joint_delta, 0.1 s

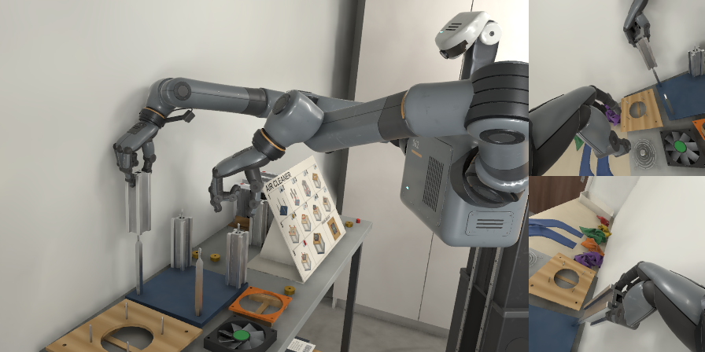R joints 88 38 -66 46 100 -63 -20, 779 -137 326, 0 0 -100, 72 69 0, 12, tips 17 25 123, 25 63 125, 6 45 63, -14 43 57. L joints 121 78 -112 128 76 -51 70, 560 119 353, 0 -1 -100, -98 20 0, 31, tips 17 -13 124, 26 -79 125, 6 -43 74, -13 -40 67. Torso joints 752. Base. Camera 614 1025 697, -12 -95 -29, -99 10 6

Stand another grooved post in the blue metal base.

R483503500517493515503488t504522494i498479492m500500500r500500500 L500501500501499500501500t500500500i500500500m500500500r500500500 B500500500
